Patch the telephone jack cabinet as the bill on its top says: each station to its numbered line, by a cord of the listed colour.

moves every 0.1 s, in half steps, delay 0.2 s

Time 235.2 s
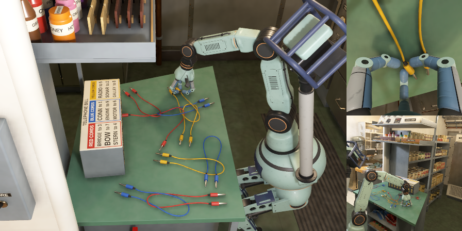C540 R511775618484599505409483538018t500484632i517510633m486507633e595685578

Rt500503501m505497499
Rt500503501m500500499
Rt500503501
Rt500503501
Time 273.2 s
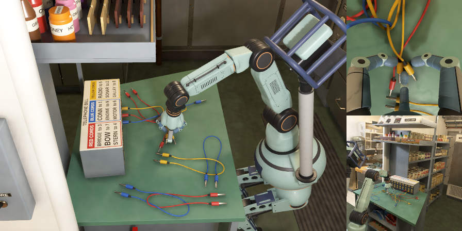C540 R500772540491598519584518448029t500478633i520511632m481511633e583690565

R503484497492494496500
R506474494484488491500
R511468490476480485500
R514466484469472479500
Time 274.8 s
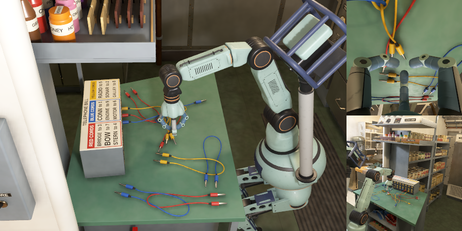C540 R505763534506599489587490452020t500482631i516509631m485509631e583690568

R505506492507582502500t500498502i503502503m497502503
R505508492506580500500
R504510494506574500500
R504518494506566500500
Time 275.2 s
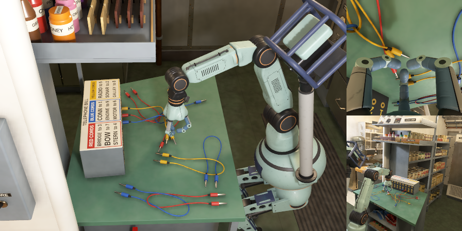C540 R506764533498600493545495411012t500484631i512507630m489506630e587688568

R504532494506546498500
R501544497504524499500
R500542500500510500500
R503534501
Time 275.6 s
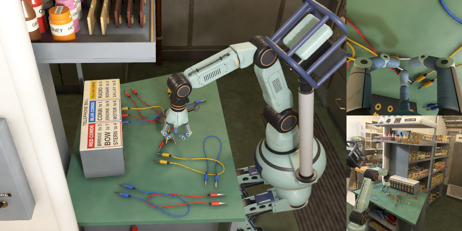C540 R507768532497600499500499400020t500482632i516509633m484509633e587688567

R502522499
R499510498500500500500
R500504500
hold
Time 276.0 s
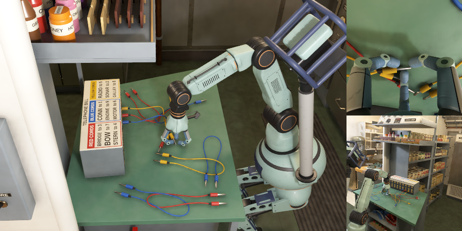C540 R507775531497600500495499400020t500482632i516509633m484509633e585689567

hold
R500504500t500505500i496498500m504498500
R500506500
Rt500505500m504497500
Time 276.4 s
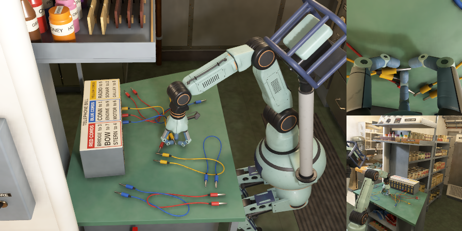C540 R507776531497600500495499400020t500482632i516509632m484509633e585689567

Rt500504501i496498501m499500500
hold
Rt500504501i497498501
Rt500504500i496498500
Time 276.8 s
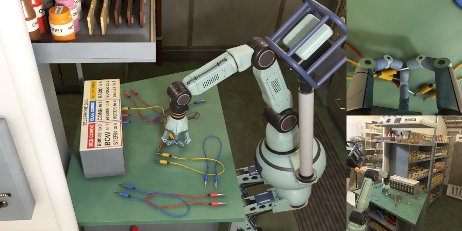C540 R507776531497600499495499400011t500488632i512507632m488507632e585689567

Rt500504500i496498500
Rt500499500i496498500
R501504497i497498501
R505496492t500501499i499499499m502499499
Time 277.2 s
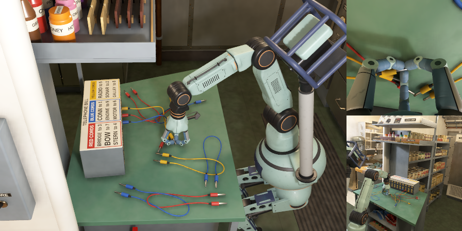C540 R507776531497600500495499400006t500492632i507505632m486508632e585689567

R515488484t500505497i495497496m507497496
R531482468t500509495i491495492m511494493
R544482452t500509494i489493490m511494492
R553488440t500509494i490492491m508496495
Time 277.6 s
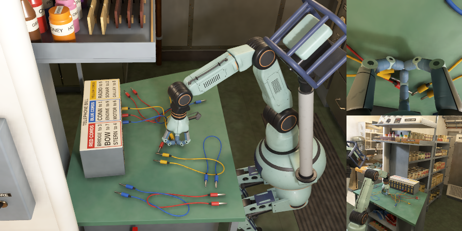C540 R509775529497600500495499400004t500492632i506504632m487507632e586689567

R557496439t500503501i499497501m501500503
R542500457
R517500483m502499502
Rm503498501
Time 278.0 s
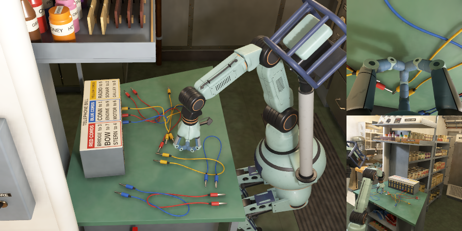C540 R520772518497600500495500400000t500494632i505505632m492505630e591687567

Rm504498500
R500498500500500500500t500492499i506502498m496503500
R500490500t500484500i513506498m488507499
R496480501
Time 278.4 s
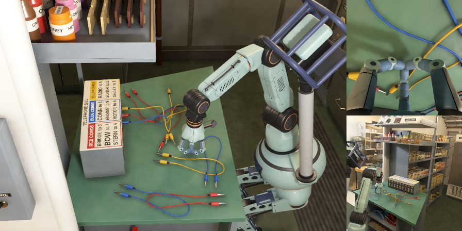C540 R522772516497600500495499400000t500494634i506505634m492504633e591686567

R488472509498498501500t500492499
R478470516496496501500
R465476526496494501500
R455484533494492502500
